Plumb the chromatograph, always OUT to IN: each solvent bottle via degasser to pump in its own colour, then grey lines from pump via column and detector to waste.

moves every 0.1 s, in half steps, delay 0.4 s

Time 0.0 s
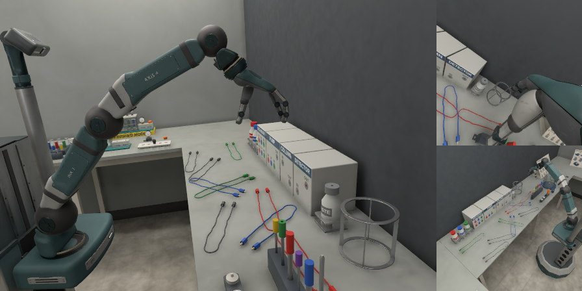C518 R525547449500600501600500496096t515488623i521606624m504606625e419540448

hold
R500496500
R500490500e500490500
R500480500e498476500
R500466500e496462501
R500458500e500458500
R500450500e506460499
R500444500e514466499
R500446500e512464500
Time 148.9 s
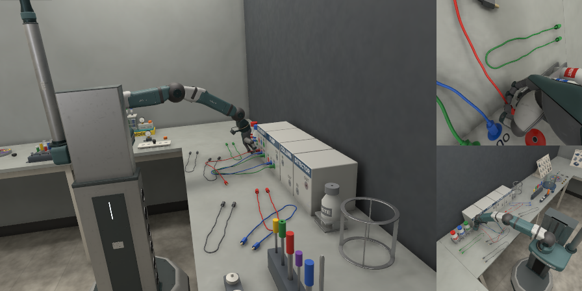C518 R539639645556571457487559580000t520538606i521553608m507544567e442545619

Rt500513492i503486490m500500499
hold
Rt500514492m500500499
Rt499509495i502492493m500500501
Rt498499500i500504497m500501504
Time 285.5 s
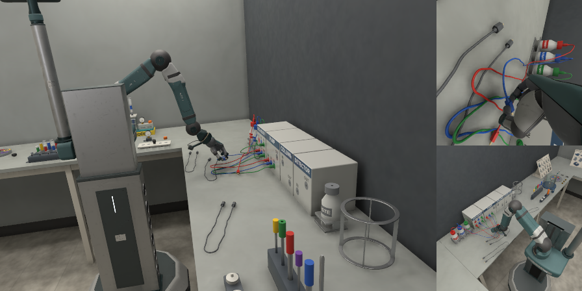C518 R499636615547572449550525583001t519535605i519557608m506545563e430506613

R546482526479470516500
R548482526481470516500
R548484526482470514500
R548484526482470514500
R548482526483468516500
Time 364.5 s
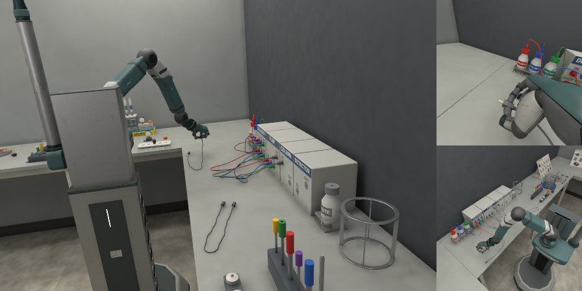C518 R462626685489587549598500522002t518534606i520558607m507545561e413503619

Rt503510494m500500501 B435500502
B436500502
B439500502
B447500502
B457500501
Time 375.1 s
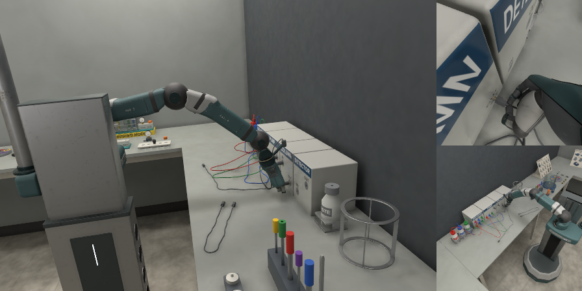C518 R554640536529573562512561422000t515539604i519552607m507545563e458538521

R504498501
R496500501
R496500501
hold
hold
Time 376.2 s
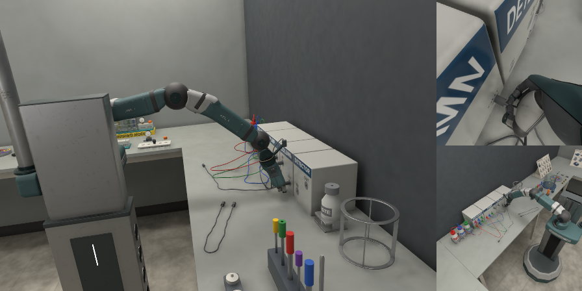C518 R554640536529573562513561422000t516540604i519552607m507545563e458537521

Rt500496501i499503500m500500502
Rt500500499m500500502
R498498498t500501499m500500501
R492488489500502500500
R484478481
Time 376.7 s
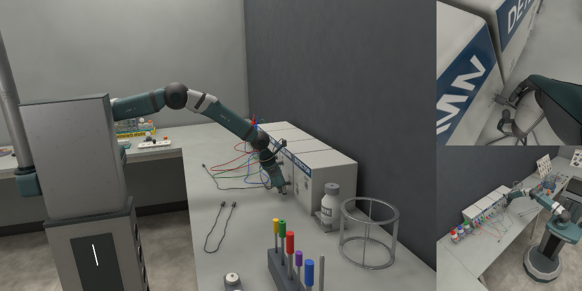C518 R554640536529573562513561422013t517527607i517566608m506544573e458537521

R474470479500504500500
R464468480
R452464485500502500500
R442464486
R449468491
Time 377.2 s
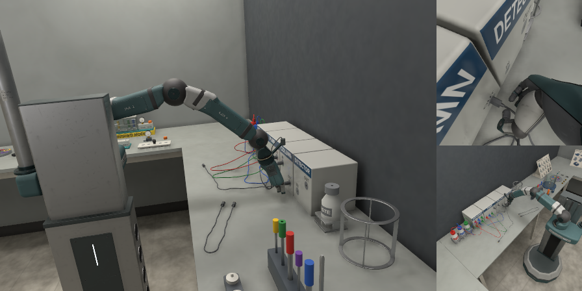C518 R551636533531573561511561422012t517528606i517566608m506544574e456530520

R464478495
R481490497
R494496499
hold
hold
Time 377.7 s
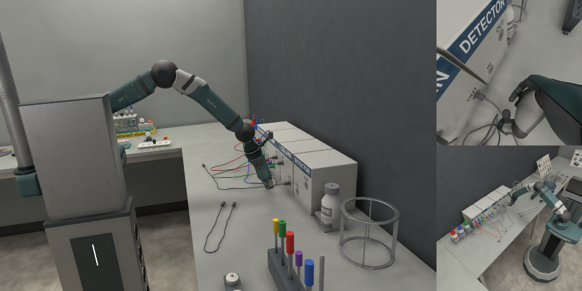C518 R539628530532573561511561422012t517528606i517566608m506544574e450515518

R487502517500492498500t500498500i500502499
R474504533497484494500
R461506550495474493500i500501500
R455506562494468491500
R450506569492466489500
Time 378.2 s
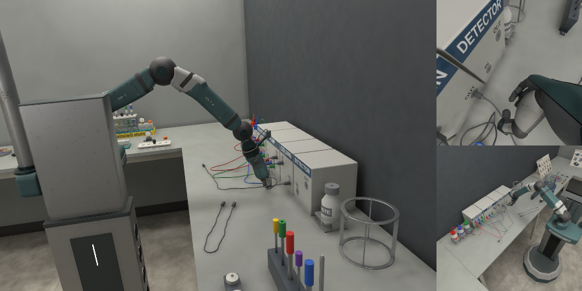C518 R538628531530573561512561422012t517528606i517566608m506544574e449514519

R448506571492464489500
R448508569492464489500
R450508569492466489500
R450506570493466487500
R450506570492464487500
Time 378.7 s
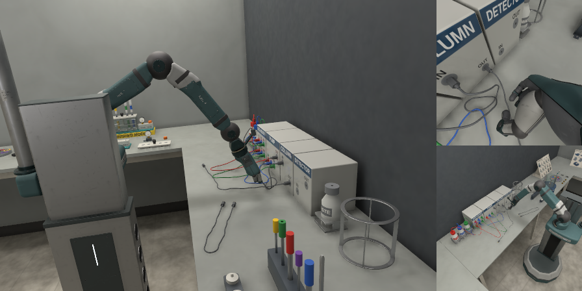C518 R525630547519575564539554425014t517527606i517568608m506544574e445508526

R450506569492464489500
R450508569492466489500
R450508569493466487500
R450510569493466487500
R450510569493466487500
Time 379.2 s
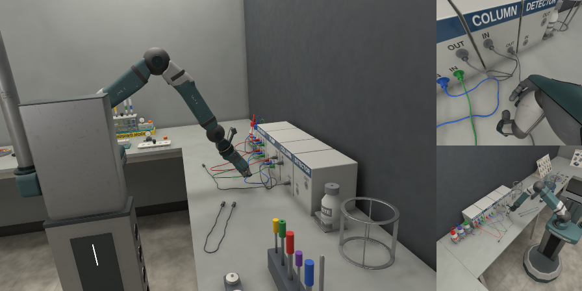C518 R512632564507578562566543439014t517527606i517567608m506544574e441505534

R450512569492464487500
R449512567492464487500
R449514567493466487500
R450514569493466487500
R450514569493466487500
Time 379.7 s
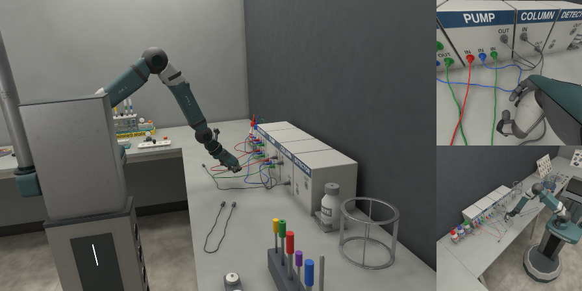C518 R499634580497582558587531461014t517527606i517567608m506544574e438505543

R449512567495466485500
R449512567495466485500
R449514567495466485500
R449514567495466485500
R449514565495468485500
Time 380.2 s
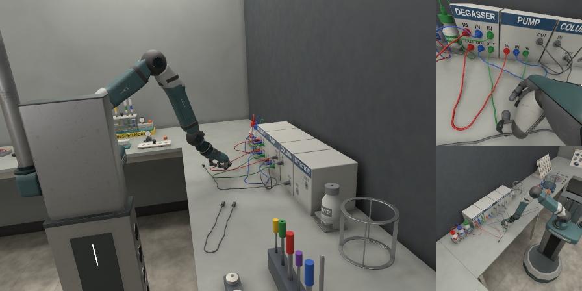C518 R486638597491586550598517488014t517527606i517567608m506544574e435508553

R453512562495470485500
R463508550496476489500
R472506536499482492500
R485504519
R493502507
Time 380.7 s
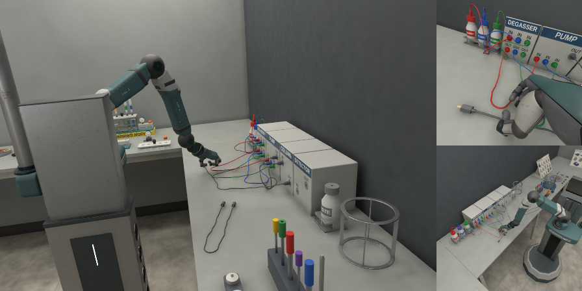C518 R474642612489590543598504517014t517527606i517567608m506544574e430512563

R498500502500500500500
hold
R499500504500498500500
R490504524500496500500
R484510544500492500500
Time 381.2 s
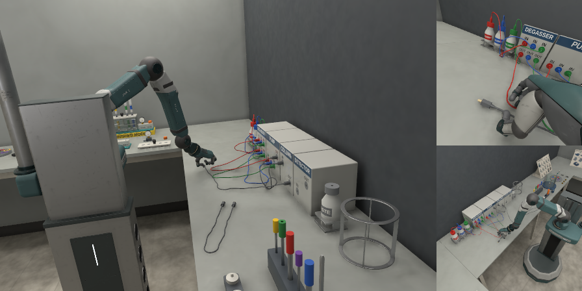C518 R470643617489591541597500525014t517527606i517567608m506544574e429513566

R481516552500490500500
R483520548500490500500
R489526529
R494528511
R500518502
R500508500
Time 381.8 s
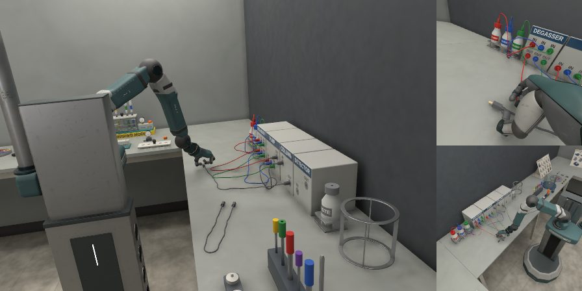C518 R467645626487591540595500531014t517527606i517567608m506544574e426517571

Rt500505500i500495500
R500504500
hold
Ri501496501
Ri500496501
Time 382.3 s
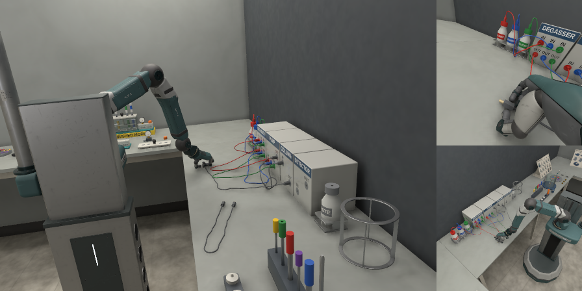C518 R466649628487591540595500532014t518527606i517567607m506544574e427520573

Rt499502501i500496501
Ri499500500
Rt501507497i502492496m500500499
Rt502516491i504484490m500500497
Rt503522486i505479485
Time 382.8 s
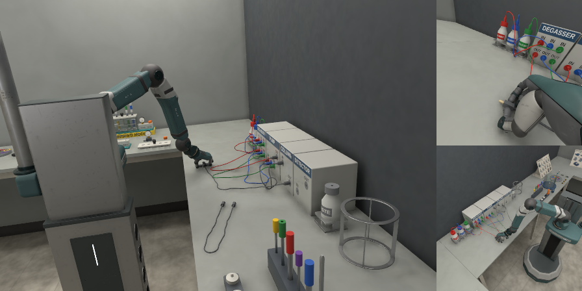C518 R466649629487591540595500532006t518531606i518560608m506544574e427520573

Rt502521487i504481487m500500497
Rt502522487i504480488m500500497
Rm500500497
Ri504479487m500500497
Rm500500497
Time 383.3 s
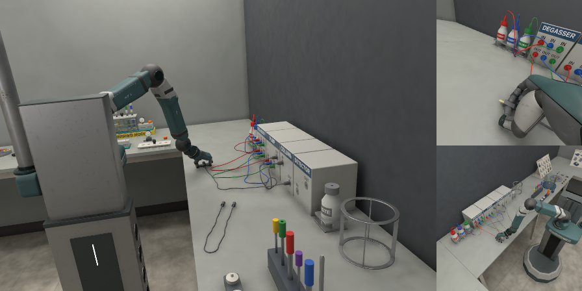C518 R466649628486591540595500532001t519534605i519558606m506544571e427520573

R502500498
R505482495t502521486m500500497
R510460488500502500500
R515448473500506500500t502518488i504482488m500500497
R520452457500510500500t502515491i503485491m500500497
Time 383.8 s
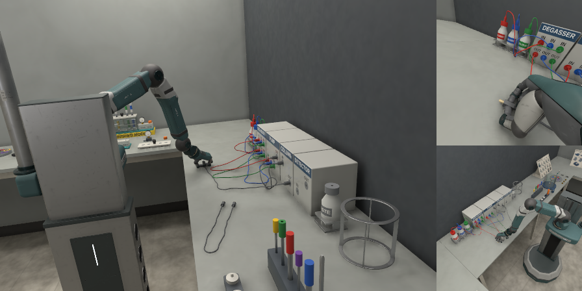C518 R466649628486591540595500532001t518535606i519558607m506544567e427520573

R530468435500514500500t501511494i502489494
R537484416500518500500t501509495i502491496m500501499
R539492405500520500500
R538492401500520500500t501511493i502489494
R540492401498520500500
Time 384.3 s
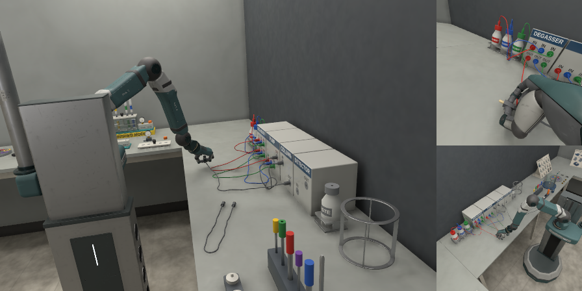C518 R470639622489591541596500527001t518535606i518558607m506544562e427511565

R541492403500522500500t502514492i502487493m500500501
R541492403500522500500i503488493
R540492401500522500500
R540492401498522500500t502511494i501490495m500501500
R540492401500522500500t502510494i502491496
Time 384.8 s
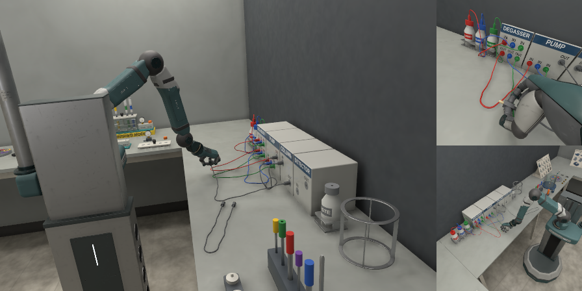C518 R480637598496591542600500509002t518534606i518558607m506545562e433506553

R540492401500524500500
R540490401500524500500t502511494i501490495
R540490401498522500500
R540492401498522500500
R540492401500524500500
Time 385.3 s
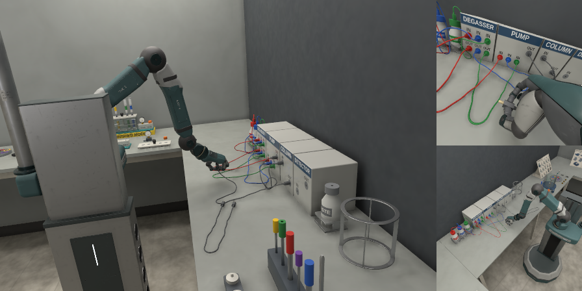C518 R490635573505590542599500489002t518534606i520558607m506546562e438503540

R542492400500524500500
R547494404503526504500t502510494i499491495
R552496407507530507500
R554502419512532510500t502512493i500490495
R554504433514532512500
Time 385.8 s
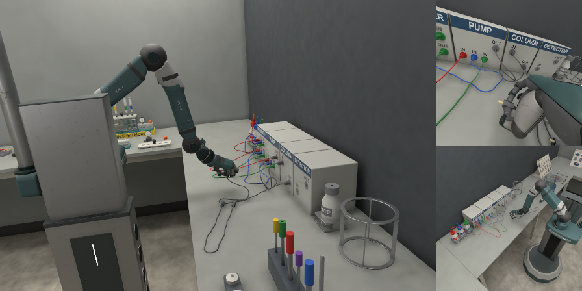C518 R501633548513590541595501468002t518534606i521557607m506546562e441502527

R551508448517532513500t502514492i502488494
R549508460517532513500t502517490i502486492
R547510469519532515500t502513492i502489494
R548510475519532515500t501510494i501491496
R547512479517530515500
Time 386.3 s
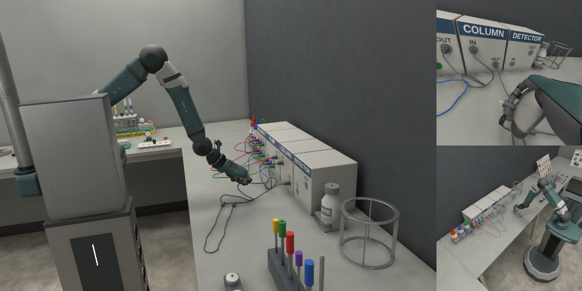C518 R515632529517588545582512445002t518534606i519558607m506546562e444505517

R547510479517530515500t502513492i501489494
R545512479517532515500t503515491i503487493
R547510479517534515500t502518489i503485491
R547510479515532515500t503520487i504483490
R547510479515532513500t503522485i504481488
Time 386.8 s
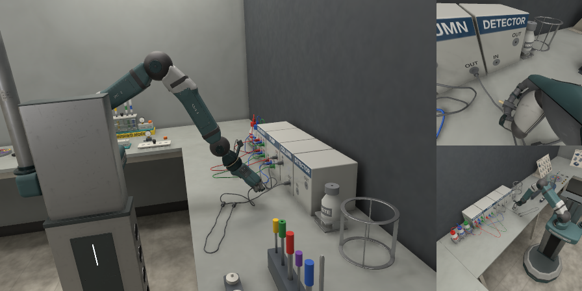C518 R527635523519582554561533428002t518534606i518558607m506546562e448511514

R545512481515534513500t503523484i504480487
R548512483513532514500t503522485
R552510486510526512500i504480487
R555506492508520509500
R553502498505512505500
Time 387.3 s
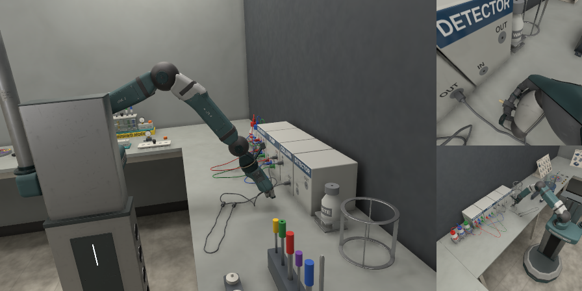C518 R540638518525577559532550420002t519535605i519557607m506546562e453521512

R543500502
R525500503
hold
R502500500t502519488i504483490
Rt501515491i503486493m500500498
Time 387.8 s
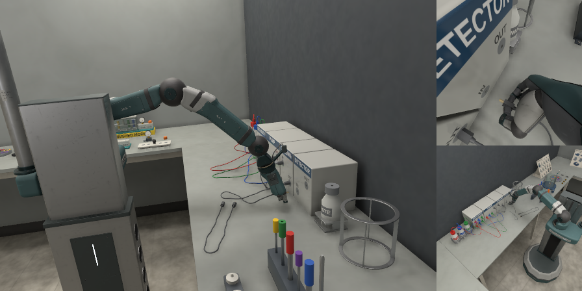C518 R553639516529575559512558420002t519535605i519558607m506546562e458535512

Rt501511493i502490495
Rt501510494i502491496m500500499
R508498500498496502500m500500501
R514498499499494504500
R518498501499494504500
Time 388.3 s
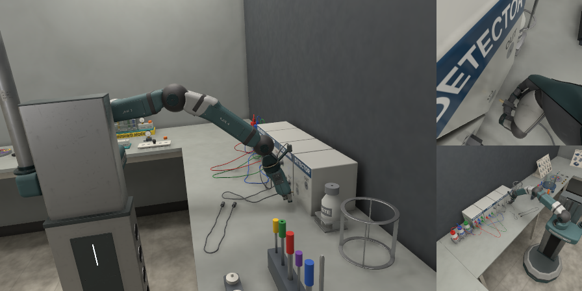C518 R556640516530575559513558420002t519535606i518558607m506546561e458537512

R516500501
R515498503500498502500
R511500502
hold
Rt501511494i501489495
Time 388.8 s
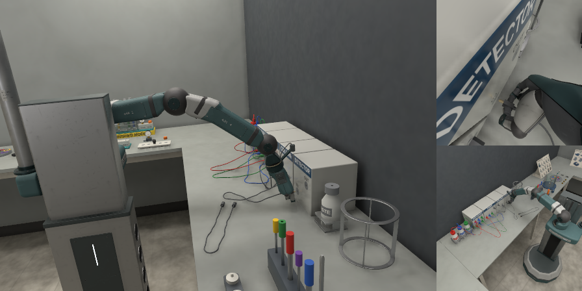C518 R558639516526576559514558420002t519535606i519558608m506546562e459542512

R502500502t501514492i502487493m500499501
Rt502516490i503485491
Rt503518489i504483490
Rt503521486i504481488
R506498501t503522485i504480487
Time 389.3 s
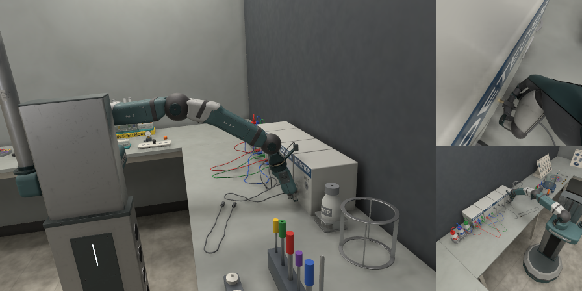C518 R560639517525577559514558420002t518535606i518558607m506546562e460545512

R510498500t503524484i505478486
R511498502
R511498502
hold
hold
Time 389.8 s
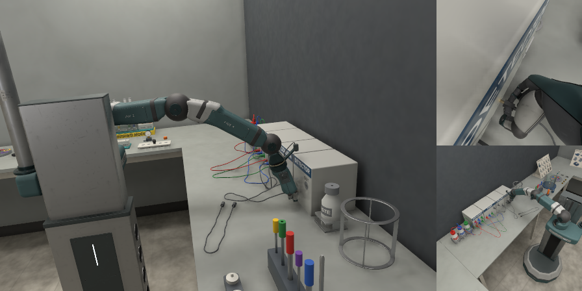C518 R560639517525577559514558420001t518535605i519558607m506545563e460546512

hold
R504498501t503513493i503488494
R502500500t501500500i500499500
Rt500498500i497501500
R500498502t500495501i494504499
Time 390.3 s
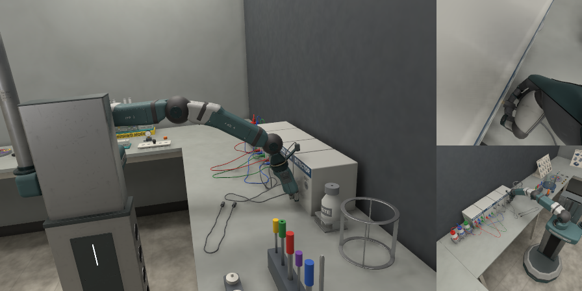C518 R561639517525577559514558420001t516536605i518558608m506545563e460548512

R487502498501502496500t500494500i497505499m500499503
R473502495502506491500t501495500i499505499m500499506
R470500493502510489500t501499500i500503500m500500506
R477502496502510491500m500500506
R487504498501506494500i500499500m500500506
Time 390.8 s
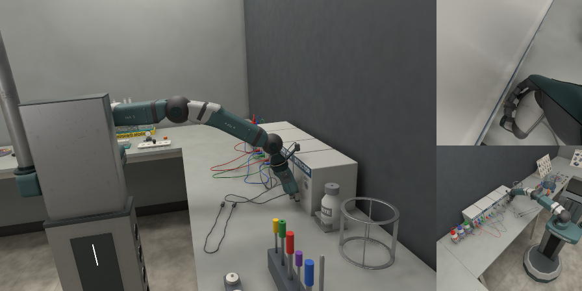C518 R561640517525576559514558420006t516532606i518561608m506545563e460545512

hold
R498500498500500500500
Rt500505500i500495500
hold
Ri500495500
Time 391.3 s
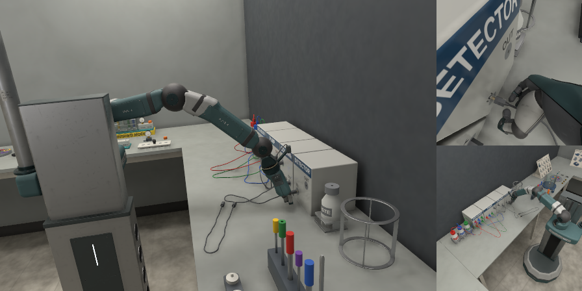C518 R556640516535573559513558420009t517530606i518564608m506544573e458536511

Ri500495500
Rt500501500i500495500
Rt500502500i500495500
Rt500503500i500495500
Rt500503500i500496500
